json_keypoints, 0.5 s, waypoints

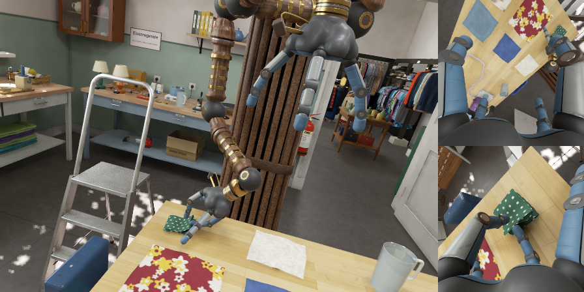R 438 -143 899, 12 -65 -75, -13 74 -66, 17, tips 0 -18 179, 144 0 160, 0 18 178, -145 0 158. L 682 146 1428, 0 0 -100, 0 -100 0, 195, tips 0 110 179, 110 0 179, 0 -110 179, -110 0 179. Camera 1272 141 1524, -91 -25 -34, -32 93 17
{"right": {"points": [424.0, -65.3, 989.1, 440.2, -156.5, 910.6, 435.6, -129.1, 886.5], "thumb": [0.0, -18.1, 178.9], "index": [143.8, 0.0, 159.6], "middle": [0.1, 18.3, 178.5], "ring": [-145.3, 0.0, 158.3]}, "left": {"points": [682.2, 145.7, 1548.2, 681.9, 38.3, 1428.0, 681.9, 253.7, 1428.5], "thumb": [0.0, 109.7, 178.9], "index": [109.8, 0.0, 178.8], "middle": [0.0, -109.8, 178.8], "ring": [-109.8, 0.0, 178.8]}}

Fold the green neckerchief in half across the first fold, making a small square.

{"right": {"points": [431.7, -68.9, 1031.3, 432.6, -143.9, 935.9, 436.2, -112.3, 918.1], "thumb": [0.0, -18.7, 178.8], "index": [146.3, 0.0, 157.2], "middle": [0.0, 18.5, 178.5], "ring": [-146.2, 0.0, 157.7]}, "left": {"points": [682.1, 146.6, 1548.2, 681.9, 39.0, 1428.1, 681.9, 254.4, 1428.3]}}
